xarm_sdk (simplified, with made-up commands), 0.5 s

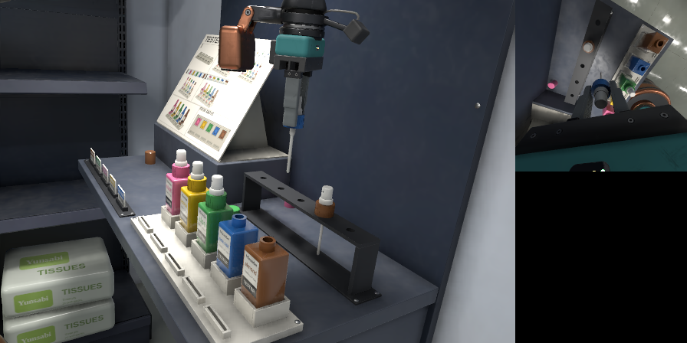R 814 -80 1053, 1 0 -100, -50 -87 0, 31. Camera 650 -708 1165, 17 94 -31, 99 -15 9
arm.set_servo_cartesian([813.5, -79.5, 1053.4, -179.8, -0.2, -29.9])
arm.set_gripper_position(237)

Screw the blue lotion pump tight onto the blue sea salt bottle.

arm.set_servo_cartesian([732.8, -163.8, 1031.3, -180.0, -0.3, -30.0])
arm.set_gripper_position(3)
